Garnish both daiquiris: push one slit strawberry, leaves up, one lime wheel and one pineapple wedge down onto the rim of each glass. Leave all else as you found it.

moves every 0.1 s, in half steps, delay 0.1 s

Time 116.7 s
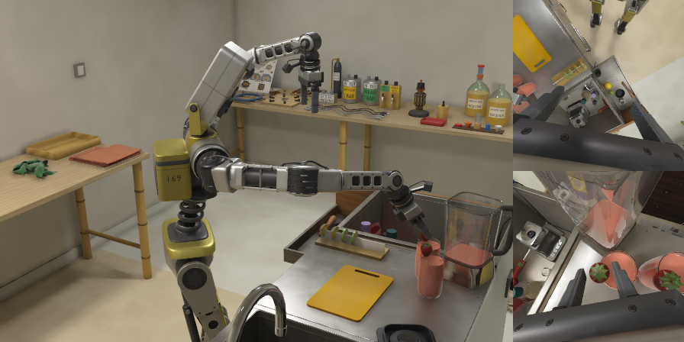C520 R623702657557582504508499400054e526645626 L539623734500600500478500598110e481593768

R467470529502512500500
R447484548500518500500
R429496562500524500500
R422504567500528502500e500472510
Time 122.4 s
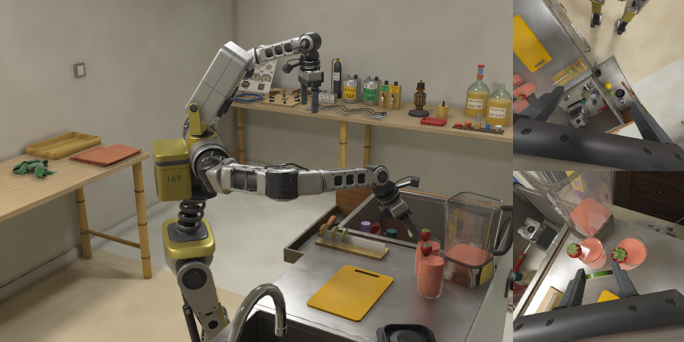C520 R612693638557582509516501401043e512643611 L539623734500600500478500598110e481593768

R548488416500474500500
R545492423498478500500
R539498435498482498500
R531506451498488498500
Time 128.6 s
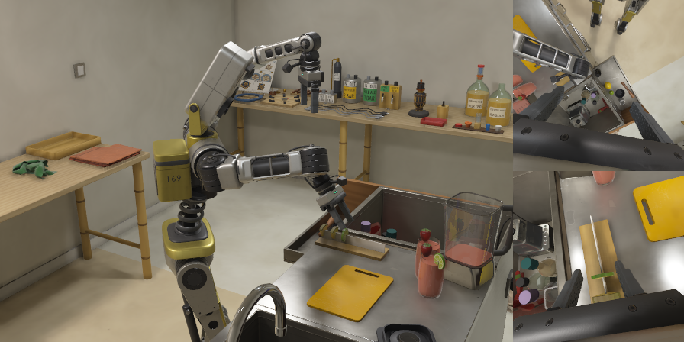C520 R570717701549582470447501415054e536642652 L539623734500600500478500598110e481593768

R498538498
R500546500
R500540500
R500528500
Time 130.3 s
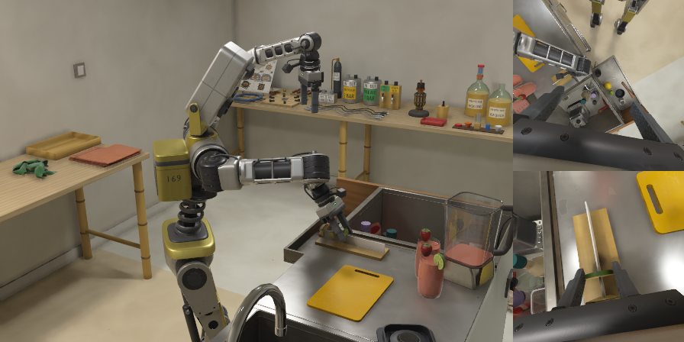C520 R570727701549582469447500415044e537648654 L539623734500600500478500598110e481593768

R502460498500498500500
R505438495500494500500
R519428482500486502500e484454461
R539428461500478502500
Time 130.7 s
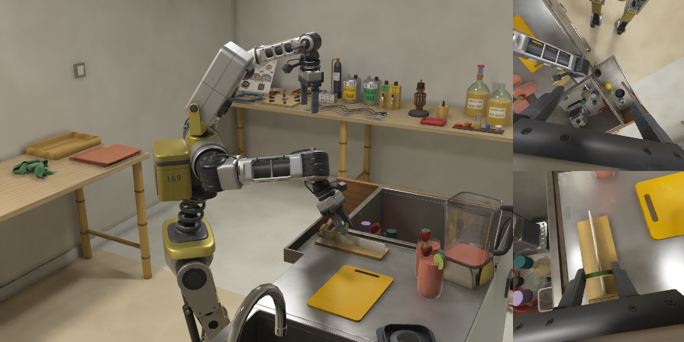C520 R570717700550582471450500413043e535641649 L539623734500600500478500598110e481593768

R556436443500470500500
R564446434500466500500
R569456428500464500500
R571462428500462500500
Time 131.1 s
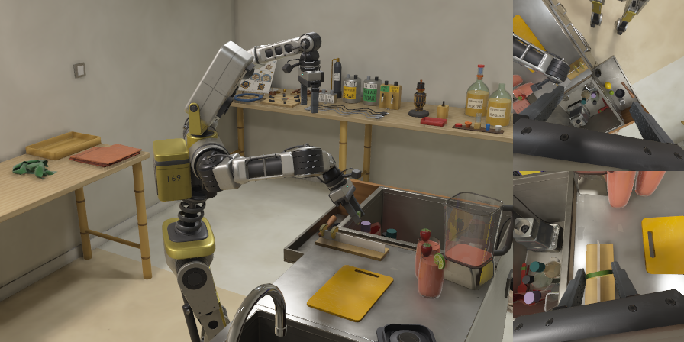C520 R583704688554582483470500405043e527637631 L539623734500600500478500598110e481593768

R572466426500462498500e458502435
R572468426500460498500e460504445
R572472426500460500500
R572476426498460500500
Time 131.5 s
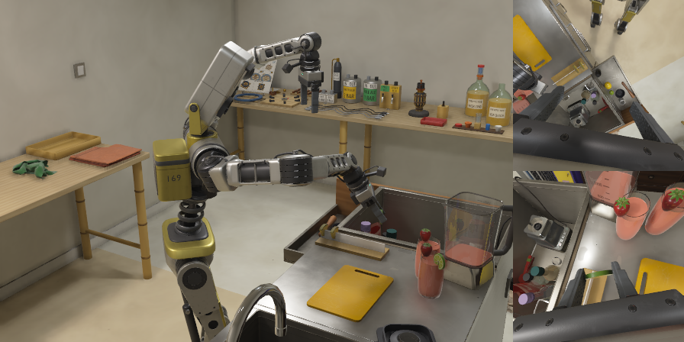C520 R598697673557582499498500400043e519638619 L539623734500600500478500598110e481593768

R573478428498460500500
R572480426500460500500
R573482428500464498500
R569486428498468498500
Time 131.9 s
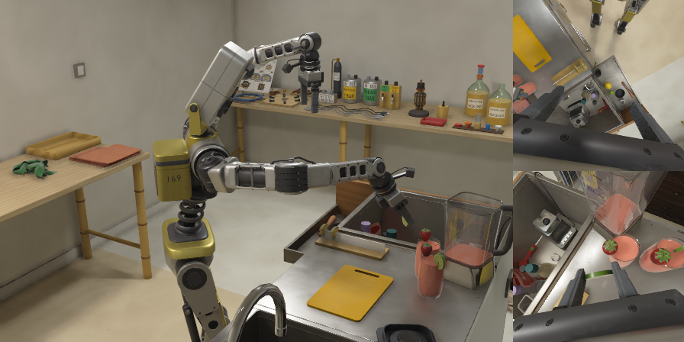C520 R614693657555582515526501403043e519642618 L539623734500600500478500598110e481593768

R564490436498470498500
R556496443500476498500
R544504456500484498500
R523514475498492500500
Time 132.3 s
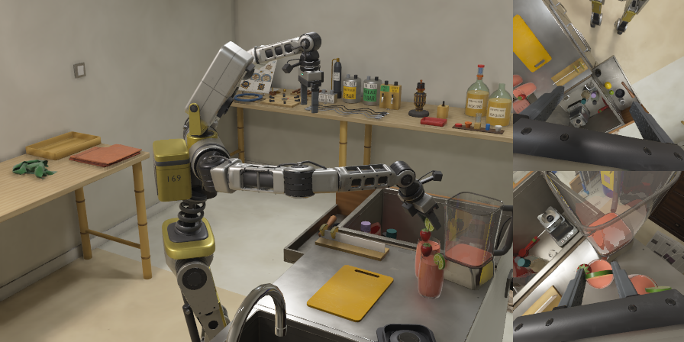C520 R627691645551582525544500410043e527648628 L539623734500600500478500598110e481593768

R508520490498496500500
hold
hold
hold
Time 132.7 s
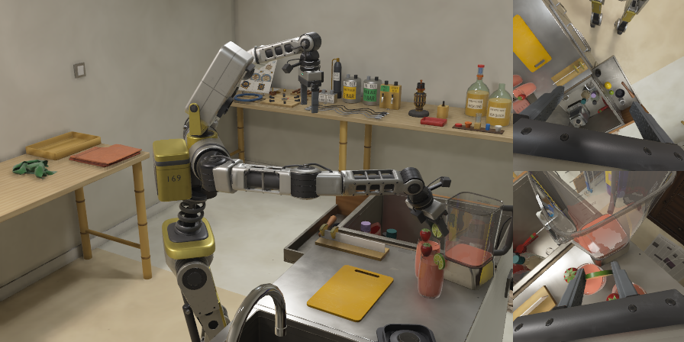C520 R629694643550582526546500411043e529649630 L539623734500600500478500598110e481593768

R500500500
R500502500
R500508500
R500518500502502498500
R500530500
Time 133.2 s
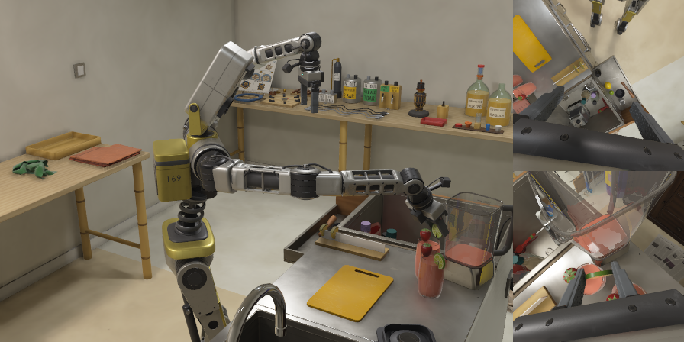C520 R629695643551582526546500411043e529650630 L539623734500600500478500598110e481593768

R500536498
R500532500
R500520500
hold
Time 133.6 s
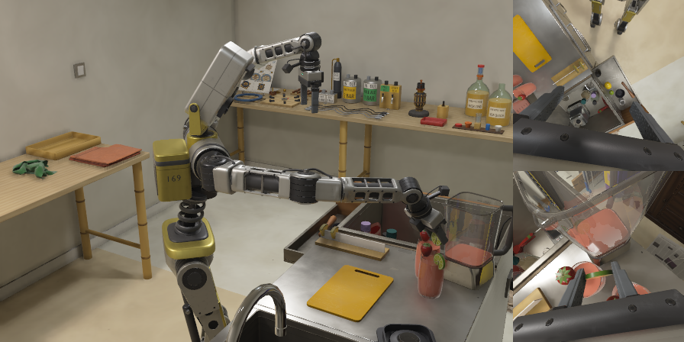C520 R629702642552582526545500411043e528653629 L539623734500600500478500598110e481593768

R500502500
hold
hold
R500510500
R500520500
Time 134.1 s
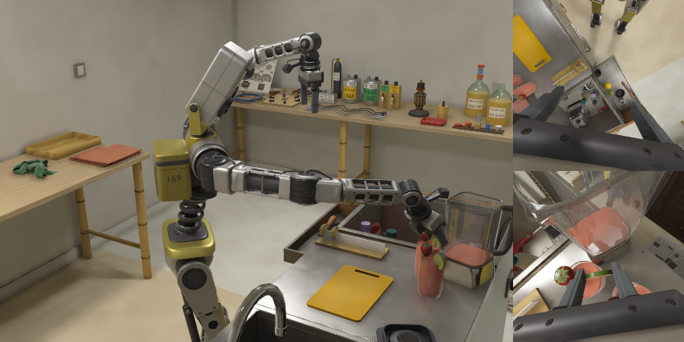C520 R629703643552581526545500411043e528653629 L539623734500600500478500598110e481593768

R500524500
R502522500
R500514500
R500506498500500500508
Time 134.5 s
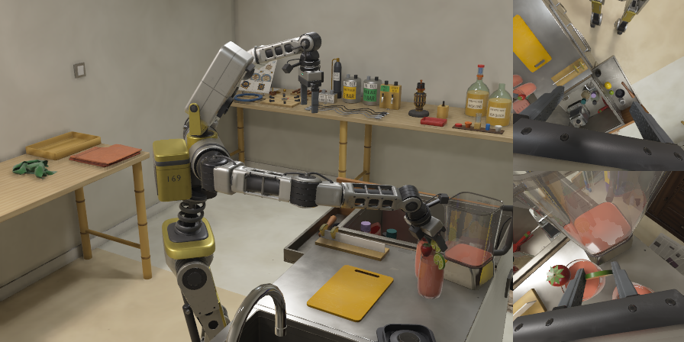C520 R629707643552581526545500411043e528656629 L539623734500600500478500598110e481593768

hold
hold
hold
R500498500
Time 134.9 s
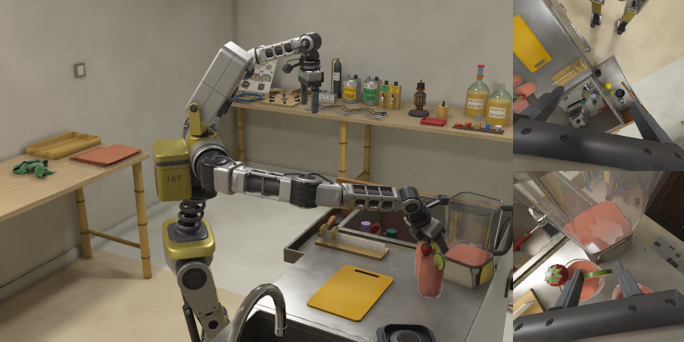C520 R629708642552581526546500411051e528656629 L539623734500600500478500598110e481593768

R500488500
R500476500
R496458503500498500500
R490444510500496500497
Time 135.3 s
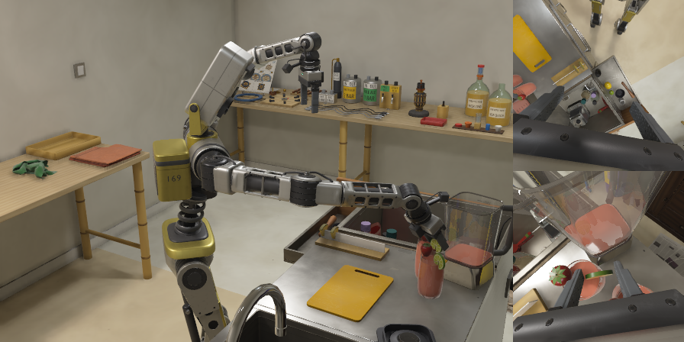C520 R629703643552581527546500411051e528653628 L539623734500600500478500598110e481593768

R471448528500492500500
R451460549500490500497e464462452
R434478565500488500500
R425490573500486500497
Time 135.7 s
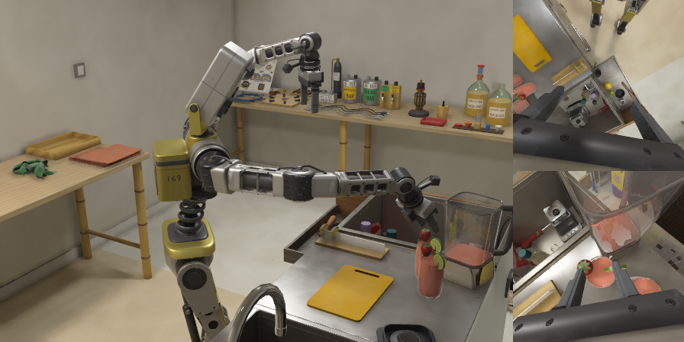C520 R619694652550581530552499414045e521646620 L539623734500600500478500598110e481593768

R424502575500482502500
R424506577500482502497
R424512577500480500500
R424514577500480500497
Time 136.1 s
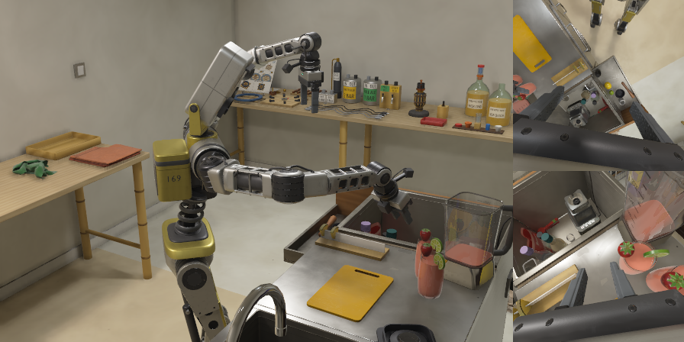C520 R603695667546581535562499422039e515645613 L539623734500600500478500598110e481593768

R424518575500480502500
R424520575500482502497
R424524575500482500500
R426526575500482500497e500496500
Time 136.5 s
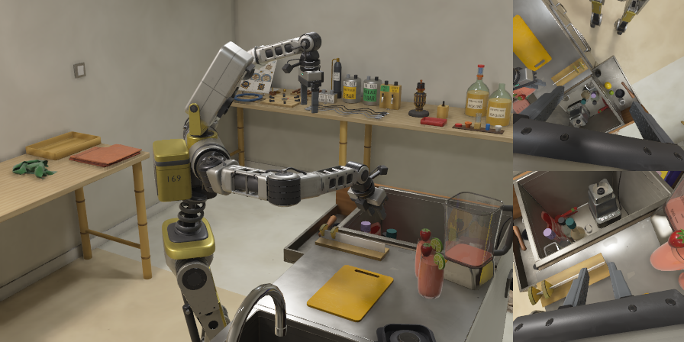C520 R588699681541582540571499429033e513646611 L539623734500600500478500598110e481593768

R427528572500482502500
R427530572500482502497
R427536570500482500500
R430540568500484500497
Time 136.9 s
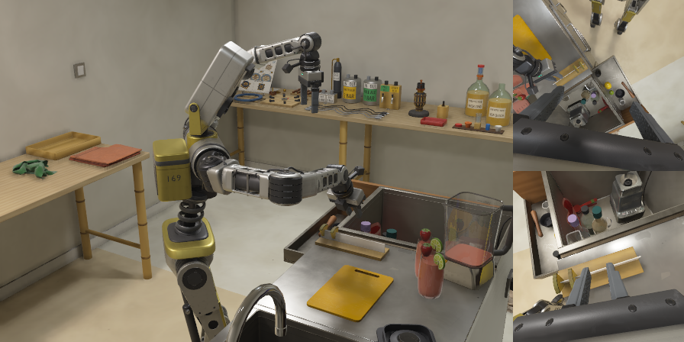C520 R571706698535582546580499441027e515646613 L539623734500600500478500598110e481593768

R441544559502488502500
R454544546502490502497e523508524
R475538526500494500500
R489530508500496500500
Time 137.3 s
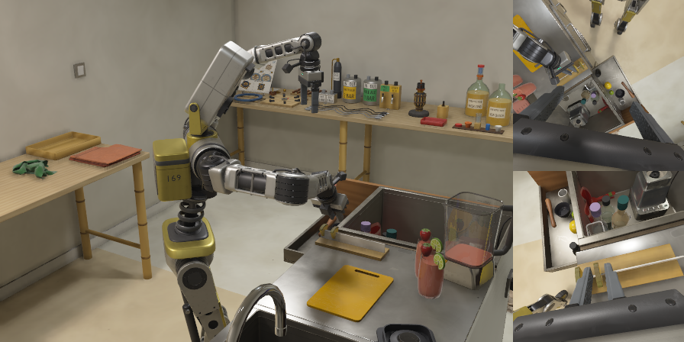C520 R561715708531582549584500446021e519648617 L539623734500600500478500598110e481593768

R498518500500498500500
hold
hold
hold
hold
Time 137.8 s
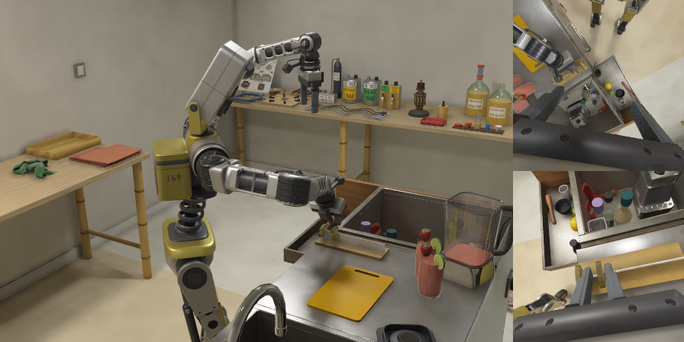C520 R560717708531582549585500447021e520649617 L539623734500600500478500598110e481593768

hold
R502498500
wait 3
R498506500
R496514499
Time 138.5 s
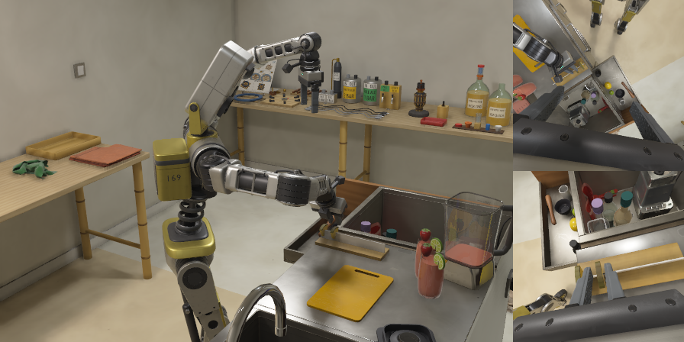C520 R561717708531582549585500447021e520649617 L539623734500600500478500598110e481593768

R496526499
R498534500
R500530500
R500520500
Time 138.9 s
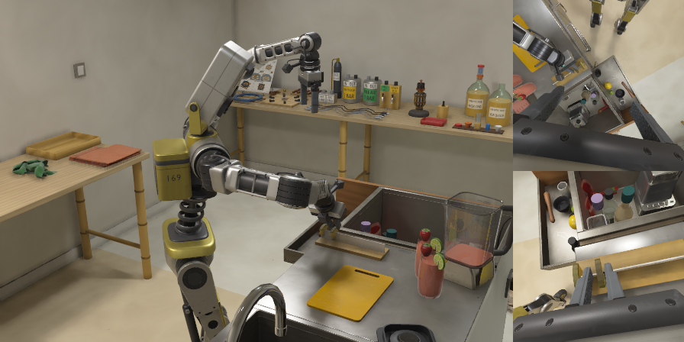C520 R560721708531582549585500447021e520651617 L539623734500600500478500598110e481593768

hold
hold
hold
R500500500500500500497
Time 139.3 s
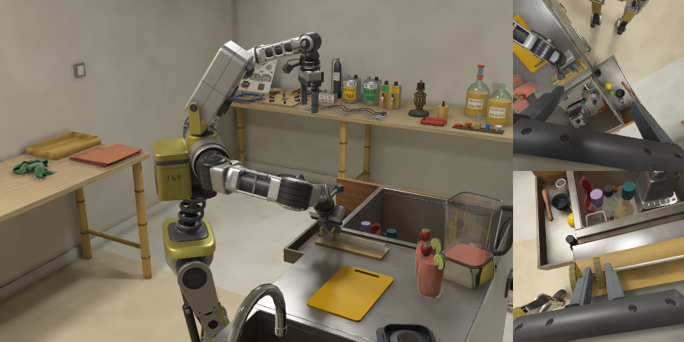C520 R560724708531582549585500447021e520653618 L539623734500600500478500598110e481593768

R500500500500500500496
R500500500500500500497
hold
R500500500500500500497
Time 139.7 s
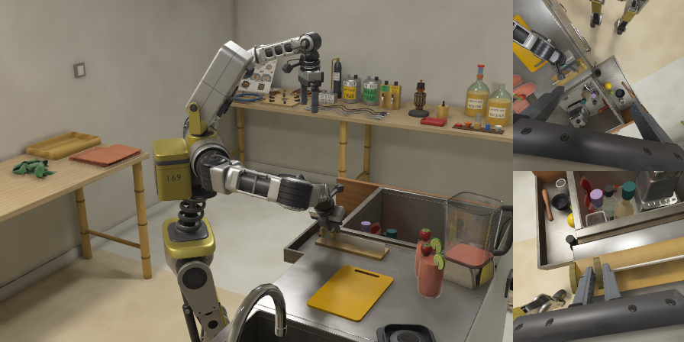C520 R560724708531582549585500447015e520653618 L539623734500600500478500598110e481593768

hold
R500500500500500500497
hold
hold
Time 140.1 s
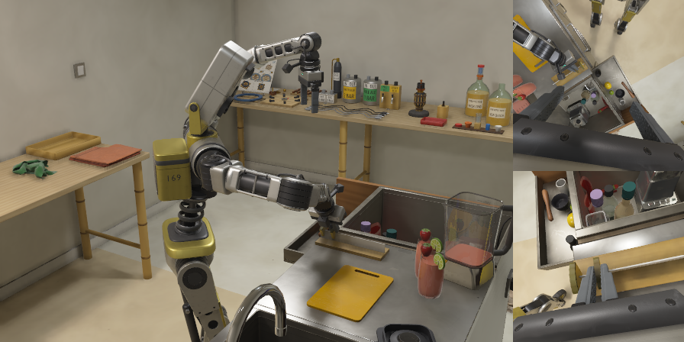C520 R560724708531582549585500447009e520653618 L539623734500600500478500598110e481593768

hold
R500494500
R500482500
R502462498
R505442493500504500500e488470490
R515432474500508500500
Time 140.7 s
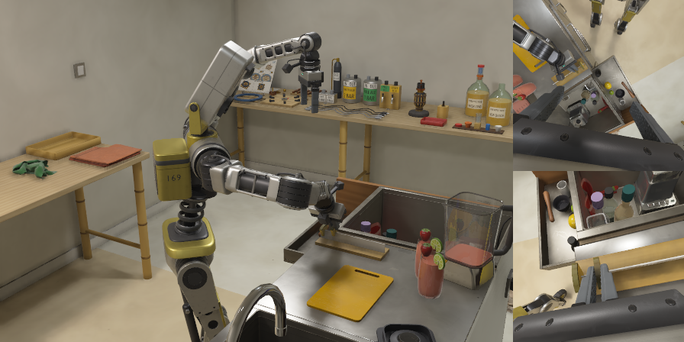C520 R560718707531582549585500447009e519649616 L539623734500600500478500598110e481593768

R530434449500512500500
R544442427500516500500
R550450416500518500500
R553458411500520502500
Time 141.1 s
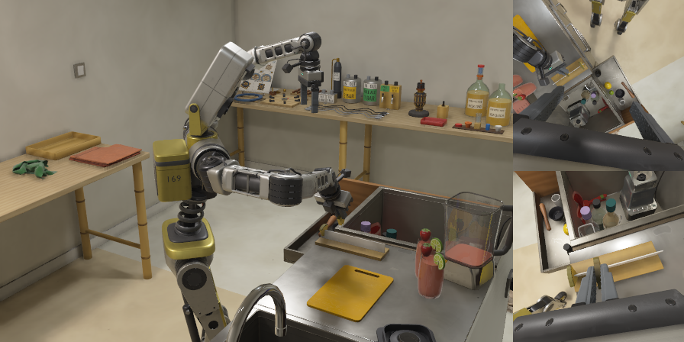C520 R567705696536582545579500439009e511647609 L539623734500600500478500598110e481594768

R555464409500520500500
R557470409500522500500e471500479
R558472406498524500500e479496486
R558474406498524500500e483498489
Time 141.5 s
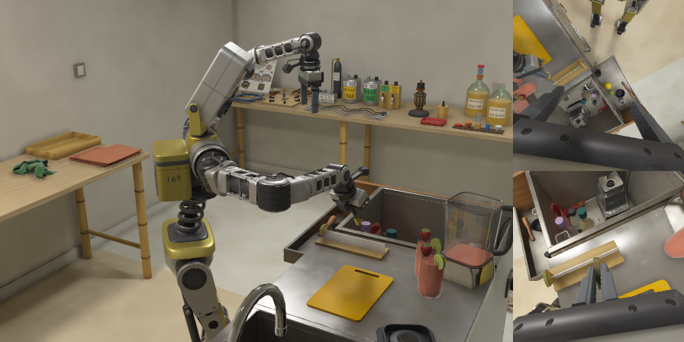C520 R578698679541582541570500429009e505647605 L539623734500600500478500598110e481593768

R556476407500522500500e488502492
R556478405500522500500e493500495
R558480404500524500500e496496499
R558482404500524498500
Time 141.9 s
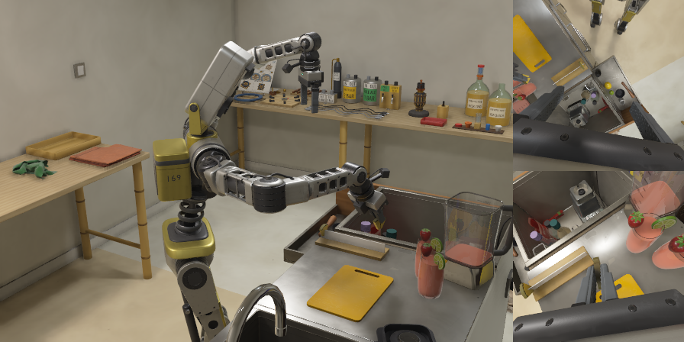C520 R590693659547582533557500418009e503647603 L539623734500600500478500598110e481593768

R558484406498522498500
R558486404498520500500
R558488406500518500500
R553492413500516500500
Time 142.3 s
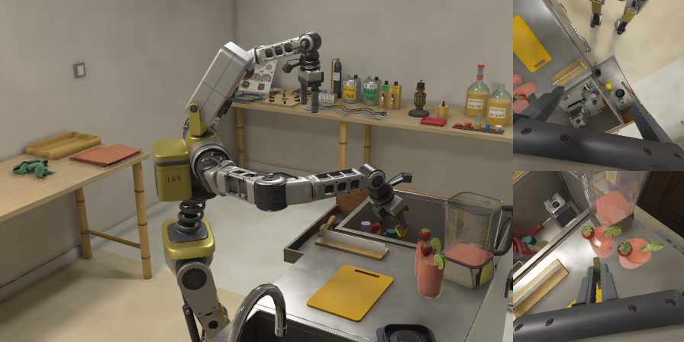C520 R603690639552582525544500410009e505646605 L539623734500600500478500598110e481593768

R544498427500514498500
R530508449500510498500
R515518474
R505518493498502500500
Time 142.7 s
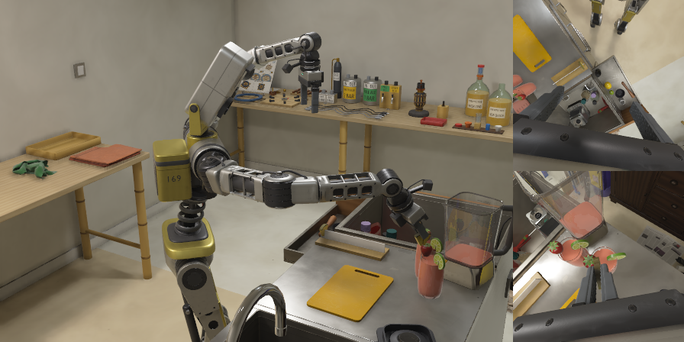C520 R613690623554582520534500406009e511647609 L539623734500600500478500598110e481593768

hold
R500502500
hold
hold
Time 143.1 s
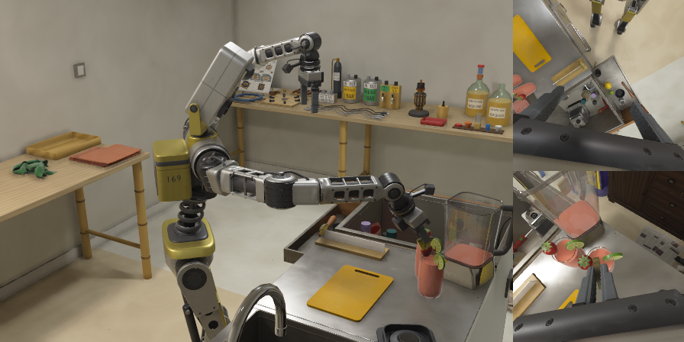C520 R613692623554582519534500406009e511647609 L539623734500600500478500598110e481593768

hold
hold
R498502500
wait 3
R502506502
R502514502
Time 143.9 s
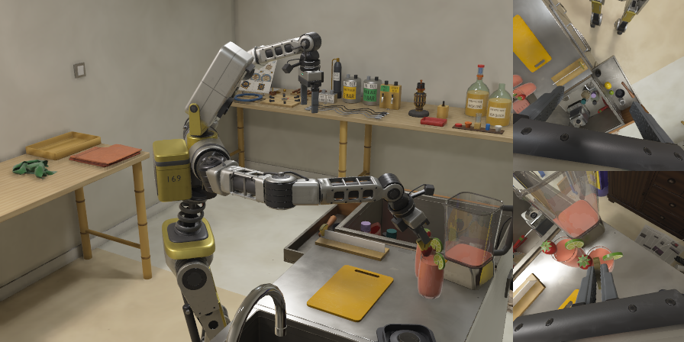C520 R613692623554582519534500406009e511647609 L539623734500600500478500598110e481593768

R502526502502498500500
R502534500
R502532498
R500520500
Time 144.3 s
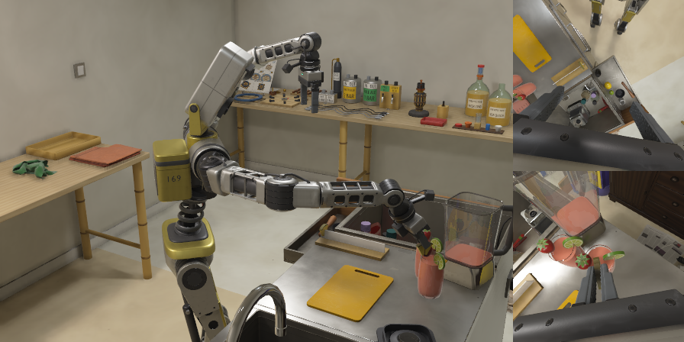C520 R613697623554582520535500406009e511649609 L539623734500600500478500598110e481593768

R500510500
hold
hold
hold
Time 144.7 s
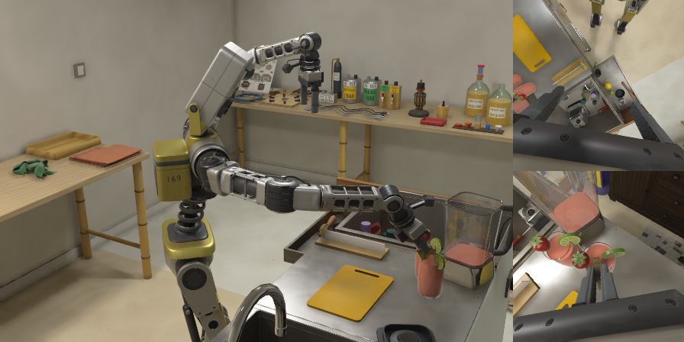C520 R613700623554582520535500406009e512650609 L539623734500600500478500598110e481593768

R500508500
R498516500
R498522500e500500500
R500520500
R500512500
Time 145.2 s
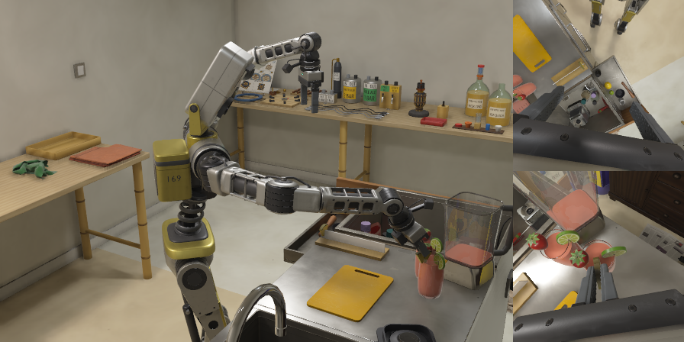C520 R613703623554582520535500406009e512650609 L539623734500600500478500598110e481593768

R500506500500500500507
hold
hold
hold
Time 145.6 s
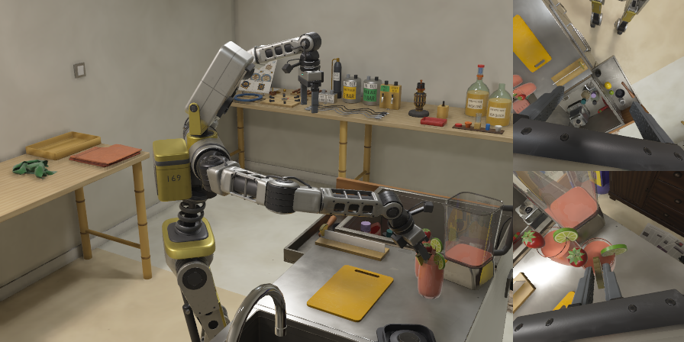C520 R613704623554582520535500406016e512651609 L539623734500600500478500598110e481593768

R500496500
R500488500
R500476500500500500504
R497466505
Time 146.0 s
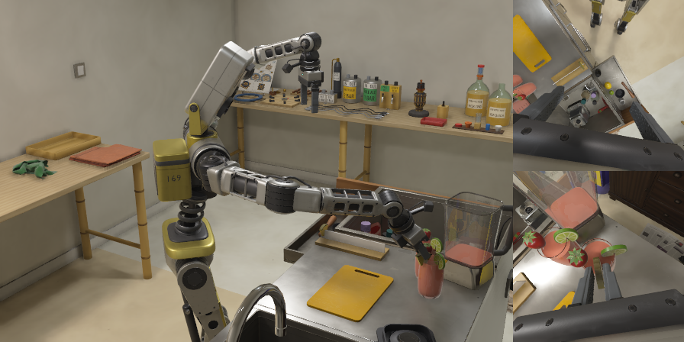C520 R613703623554582520535500406016e512650609 L539623734500600500478500598110e481593768

R491462514500498500500
R475474536500494500500
R459488560500490500500
R447500578500486500500
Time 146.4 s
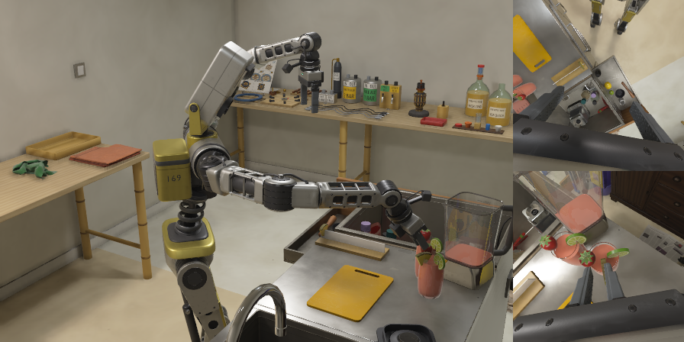C520 R611697626554582521536500407020e509648607 L539623734500600500478500598110e481593768

R443502588500484500500
R441506590500482500500
R440506592500482500500
R440508592500480502500e489496494
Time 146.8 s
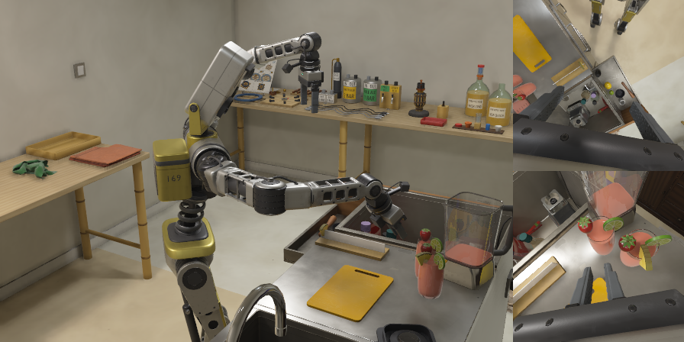C520 R597697646551581527548500412020e502649602 L539623734500600500478500598110e481593768

R440508592500478502500e493492497
R440510592500478502500
R439512590500478500500
R441514590500478500500
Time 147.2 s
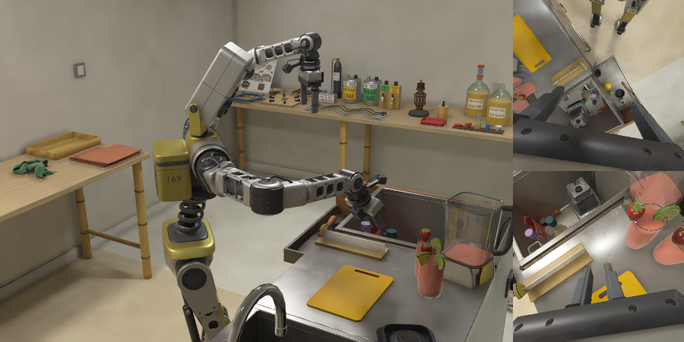C520 R584699666546582535561500420020e502648602 L539623734500600500478500598110e481594768

R441514590502478500500
R441516592502480502500
R439516590500480502500
R439520590500480500500e534490524
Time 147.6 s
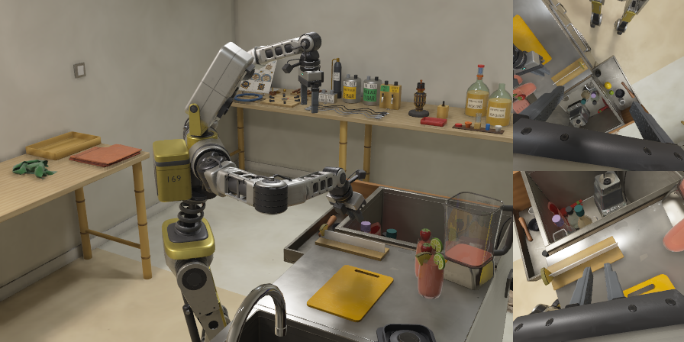C520 R573702682541582541571500429020e505648604 L539623734500600500478500598110e481594768

R441522588500480500500e539486531
R443526588500482500500e544490536
R444530585500484500500e547496541
R452536573500486500500
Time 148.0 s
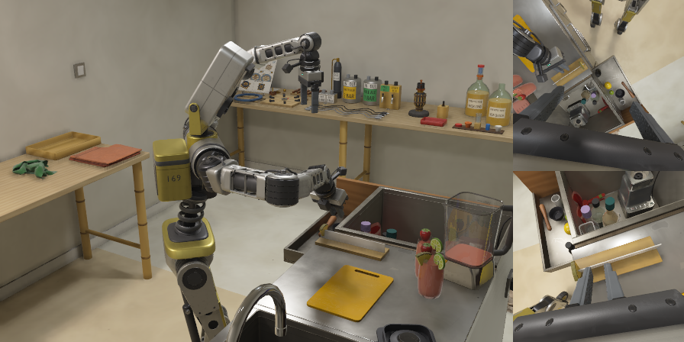C520 R558707703534582546581500441020e516646613 L539623734500600500478500598110e481593768

R463540557500488500500
R478536533502492502500
R490530512
R498516500
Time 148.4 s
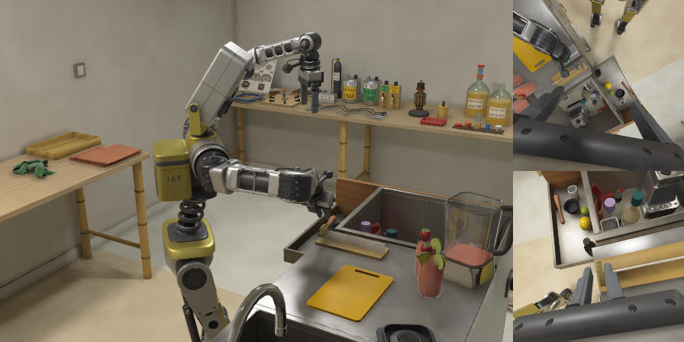C520 R551715713530582549585500447020e521649619 L539623734500600500478500598110e481593768

R500506498
hold
hold
R502506500498500498500
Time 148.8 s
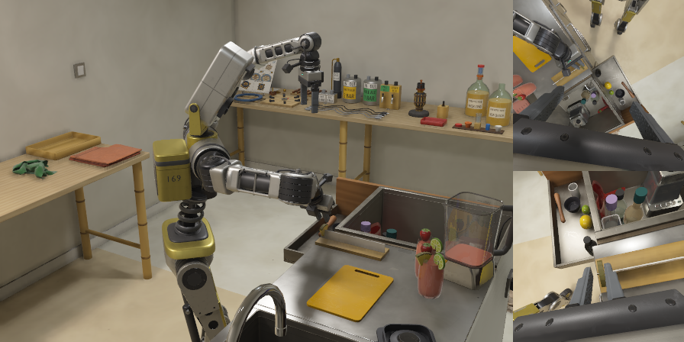C520 R551716713530582549585500447020e521649619 L539623734500600500478500598110e481593768

R504514497
R504526497
R502534498
R500530500
